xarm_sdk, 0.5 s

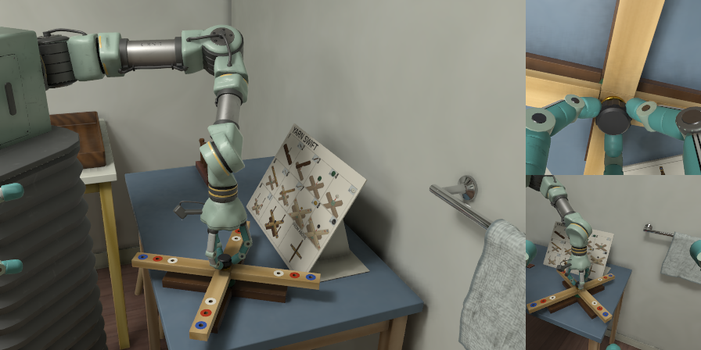R 390 -200 1168, 43 90 -7, 82 -42 -39, 142, tips 0 -82 147, 71 41 147, -71 41 147. L 462 225 864, 1 0 -100, -86 51 -1, 26, tips 0 21 146, 19 -10 146, -18 -10 146. Base. Camera 929 -554 1477, -40 82 -42, 89 45 2
right.set_servo_cartesian([390.0, -200.0, 1168.2, -100.2, -66.7, -16.4])
right.set_gripper_position(850)
right.move_thumb(0.0, -81.8, 146.7)
right.move_index(70.7, 40.8, 146.7)
right.move_middle(-70.7, 40.8, 146.7)
left.set_servo_cartesian([462.5, 224.7, 864.0, -179.5, 0.2, -120.7])
left.set_gripper_position(156)
left.move_thumb(0.0, 21.3, 145.7)
left.move_index(18.5, -10.2, 146.0)
left.move_middle(-18.1, -10.2, 145.5)
base.move(0.0, 0.0, 0.0)

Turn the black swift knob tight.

right.set_servo_cartesian([390.6, -199.8, 1168.0, -100.2, -66.7, -16.3])
left.set_servo_cartesian([461.4, 225.0, 864.7, -179.6, 0.2, -121.9])
left.set_gripper_position(73)
left.move_thumb(0.0, 15.3, 143.7)
left.move_index(11.6, -5.2, 143.0)
left.move_middle(-11.1, -6.2, 142.6)
